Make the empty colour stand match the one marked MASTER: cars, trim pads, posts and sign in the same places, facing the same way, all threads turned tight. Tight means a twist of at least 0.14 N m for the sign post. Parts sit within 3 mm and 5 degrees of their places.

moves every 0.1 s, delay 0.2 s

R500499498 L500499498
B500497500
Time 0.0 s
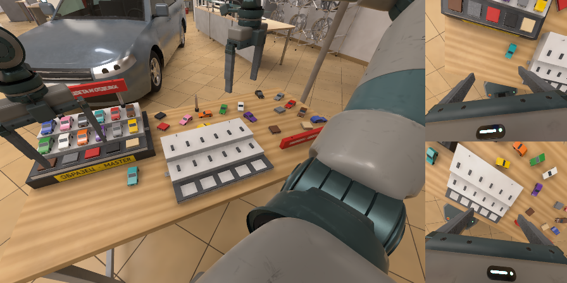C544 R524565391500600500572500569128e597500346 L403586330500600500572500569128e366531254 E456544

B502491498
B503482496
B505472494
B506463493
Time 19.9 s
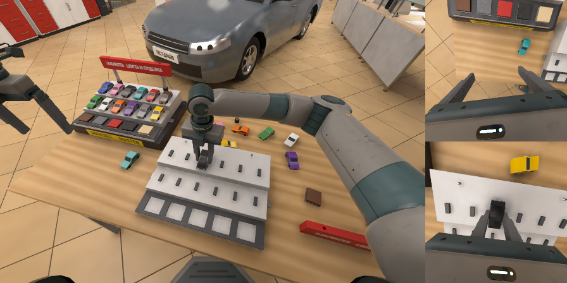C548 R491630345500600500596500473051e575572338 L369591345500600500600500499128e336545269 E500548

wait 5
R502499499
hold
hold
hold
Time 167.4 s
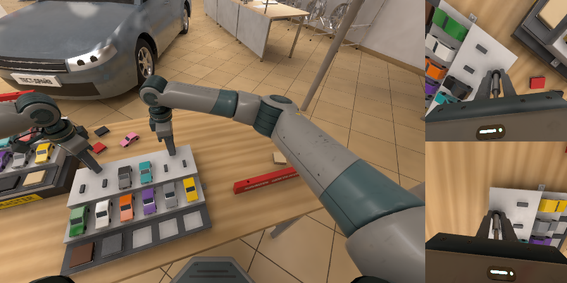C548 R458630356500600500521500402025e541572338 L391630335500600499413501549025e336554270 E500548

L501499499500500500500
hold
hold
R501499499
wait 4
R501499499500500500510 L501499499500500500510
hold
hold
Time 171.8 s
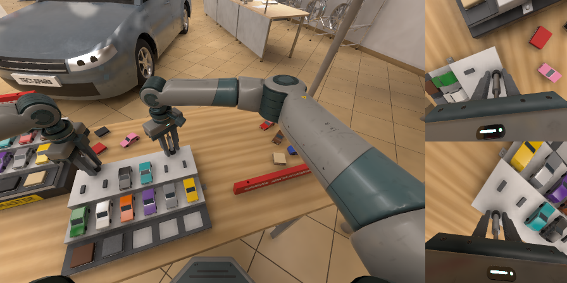C548 R458631355500600500437500423035e542559340 L390631335500600500483500598035e336557270 E500548

R501499499500495500465 L501499499500494500465
hold
L501499499
hold
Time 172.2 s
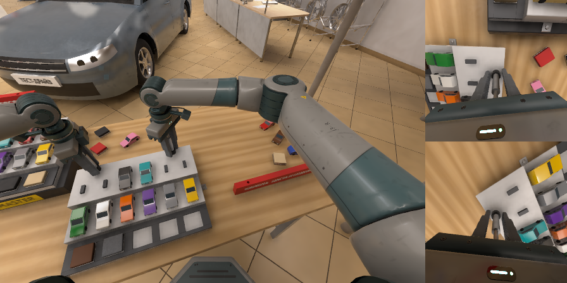C548 R458631355500600500462500407033e542559340 L390631335500600500455501589030e336557270 E500548

R501499499500501500500 L501499500501502500500
R501499499500518500500e498499500 L501499500501519500500
R501499499500540500500 L501499500501541500500e500500501
R501499499500559500500 L501499500501559500500
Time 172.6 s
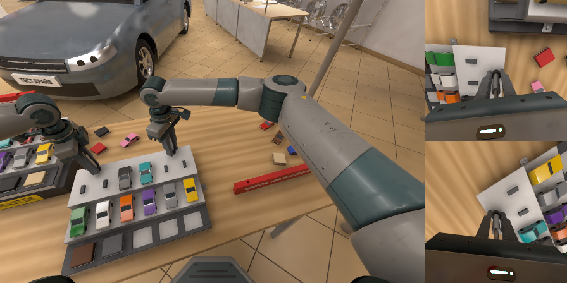C548 R458630356500600500461500408025e542559340 L390631335500600500455501589025e336557270 E500548

R501499499500569500500 L501499499501569500500
R501499499500573500500e499504499 L501499499500573500500
R501499499500574500500 L501499498500574500500
R501499499500574500500 L501499498500574500500
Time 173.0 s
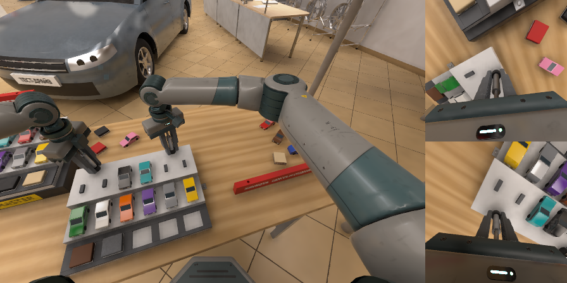C548 R458630355500600500416500446025e542558340 L390630335500600500515500599025e336556270 E500548

R501499499500574500500e496502500 L501499497500574500500
R501499499500574500500 L501499497500575500500e500501501
R501499499500574500500 L500499497500575500500
R501499499500575500500 L500499496500575500500
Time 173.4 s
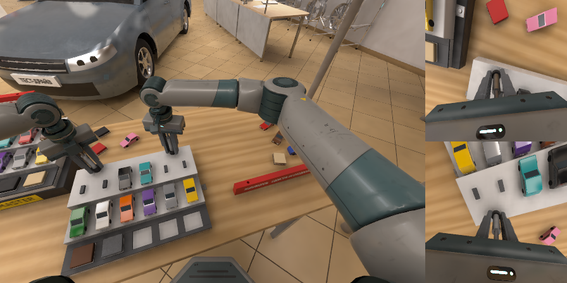C548 R458630355500600500403500524025e542560340 L390630335500600500582500558025e336556270 E500548

R501499499500575500500 L499499496500575500500
R501499499500575500500 L499499496500574501500
R501499499500574500500 L498499496500574501500e500497501
R501499499500574500500 L498499496500574501500
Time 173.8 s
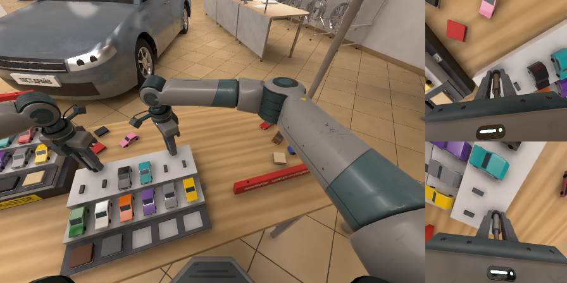C548 R458630355500600500451500587025e542560340 L391630335501600500598499480025e336556270 E500548

R500499499500574500500e497505499 L497499496500575501500
R500499499500575500500 L497499496500575502500
R500499499500575500500 L496499497500574502500
R500499499500574500500 L496499497500574502500
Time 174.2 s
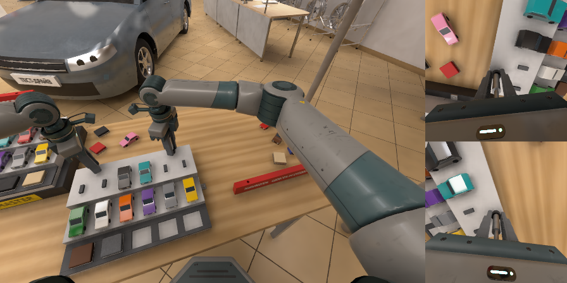C548 R458630355500600500529500596025e542563340 L391630335501600500552500415025e336555270 E500548

R500499499500574500500e498506499 L496499498500574502500
R500499499500574500500 L496499498500574502500
R500499499500574500500 L496499499501574502500e500499501
R500499499500574500500 L496499499501574501500e500496501
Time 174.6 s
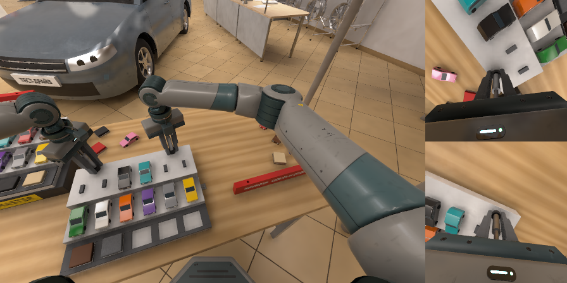C548 R458630355500600500590500545025e541565339 L391630335501600500474500403025e336555270 E500548

R500499499500575501500 L496499500501574501500
R500499499500575501500 L496499500501575501500
R500499499500575500500 L497499500501575501500
R500499499500574500500e497509498 L497499501501575501500
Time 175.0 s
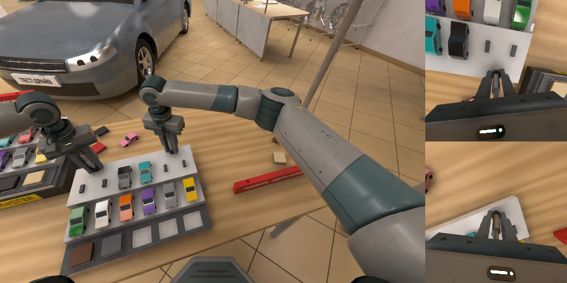C548 R458630356500600500594500465025e541567339 L391630335501600499412500452025e336555270 E500548

R500499499500573500500 L498499501502573500500
R500499499500556500500 L498499501501556500500
R500499499500534500500 L499499501501534500500
hold
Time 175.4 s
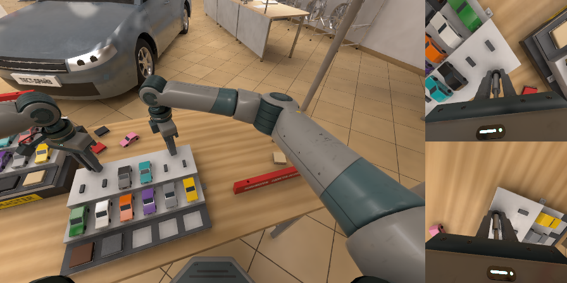C548 R458630356500600500540500409025e541570339 L391630335500600499405501531025e336555270 E500548

hold
hold
hold
L501499499500500500500
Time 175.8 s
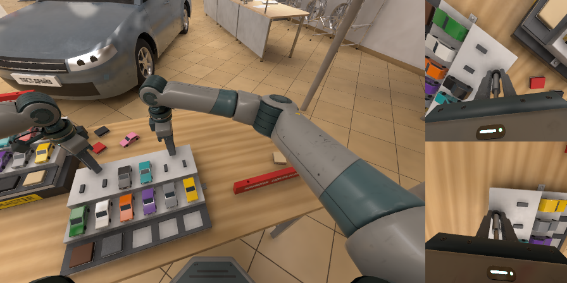C548 R458630356500600500521500402025e541571338 L391630335500600499413501550025e336555270 E500548

hold
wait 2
R501499499500499500510 L501499499500500500510
hold
hold
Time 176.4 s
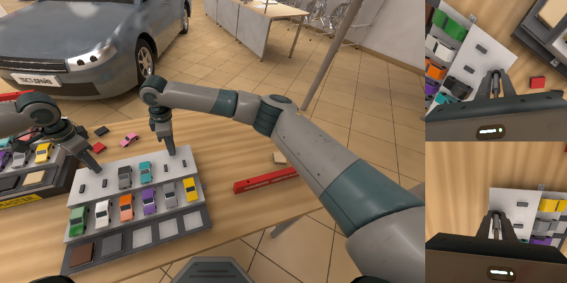C548 R458630355500600500520500402026e541571338 L391630335500600499413500550025e336555270 E500548

hold
hold
R501499499500487501500 L501499500501486500500
R501499499500466501500 L500499501501465500500
R501499499500446501500 L499499501501445500500
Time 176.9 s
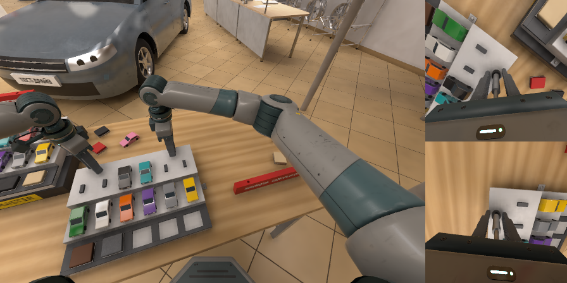C548 R458630355500600500521500402035e541571338 L391630334500600499413501550035e336555270 E500548

R501499499500434500500 L499499500500433500500
R501499499501429500500e499488502 L500499499500428500500
R501499499501427500500 L501498499500427500500
R501499499500426500500 L501498499500426501500
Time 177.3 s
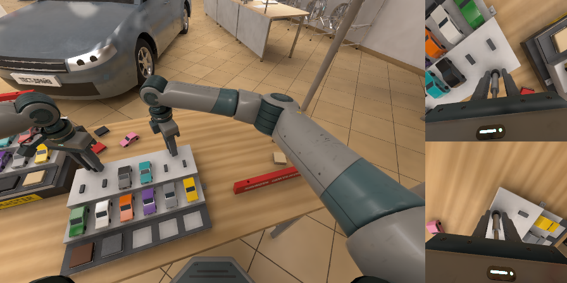C548 R458630355500600500563500422035e542570339 L390630335500600500400500505035e336555270 E500548

R501498499500426500500 L501498499500426501500e500499502
R501498499500426500500 L501499499500425500500
R501499499500426500500 L501499499500425500500
R501499499500426500500e499490501 L501499499500425500500
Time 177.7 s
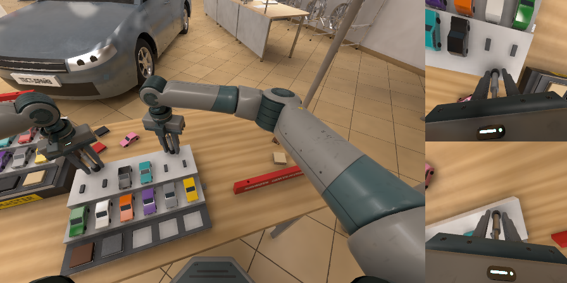C548 R458630355500600500600500491035e542567339 L390630335500600500427500431035e336556270 E500548

R501499499500426500500 L501498499500426500500
R501498499500426500500 L501498499500426500500
R501499499500425500500 L501499499500426500500
R501499499500425500500 L501499499500425500500e501498503
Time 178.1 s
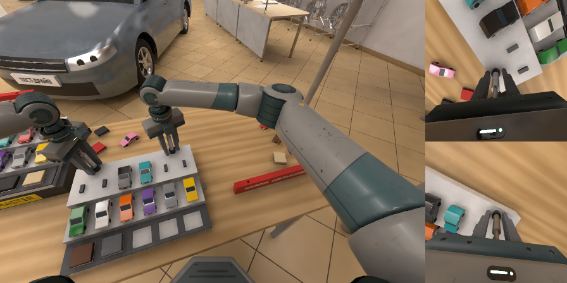C548 R458630355500600500575500566035e542564340 L390630335500600500500500400035e336556270 E500548

R501499499500425500500 L501499499500425500500
R501499499500426500500e500494500 L501498499500425500500
R501498499500426500500 L501498499500426500500
R501498499500426501500 L501498499500426500500
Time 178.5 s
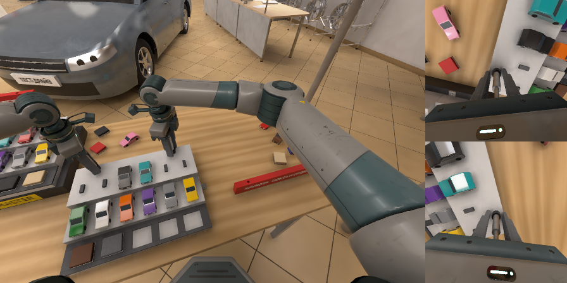C548 R458630355500600500504500600035e542562340 L390630335500600500573500431035e336555270 E500548

R501498499500426501500 L501499499500426500500
R501499499500426501500e500496500 L501499499500425500500
R501499499501426500500 L501499499500425500500
R501499499501426500500 L501498499500425500500
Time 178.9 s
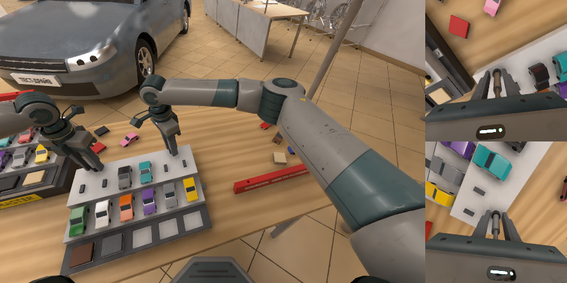C548 R458629355500600500430500572035e542561340 L390630335500600500600500506035e336556270 E500548

R501499499500426500500 L501499499500426500500
R501499499500425500500e499496500 L501499499500426500500
R501499499500425500500 L501499499500426500500e500500501
R501499499500425501500 L501498499500425500500
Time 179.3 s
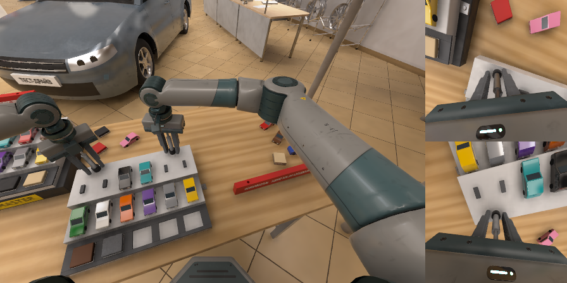C548 R458630355500600500400500499035e542560340 L390630335500600500564500577035e336557270 E500548

R501498499500426501500 L501498499501425500500
R501498499500438500500 L501498499501437500500
R501499499500460500500 L501499499500459500500
R501499499500480500500
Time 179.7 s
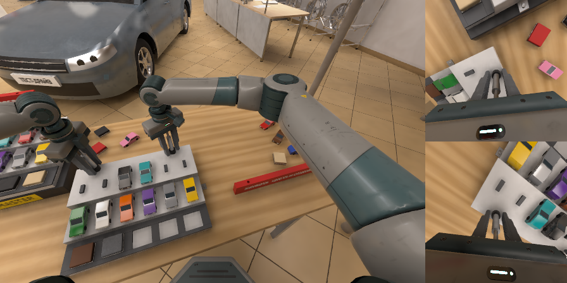C548 R458630355500600500433500426035e542558340 L390630335500600500488500599035e336557270 E500548

L501499499500493500500
R501499499500498500465 L501499499500498500465
hold
hold
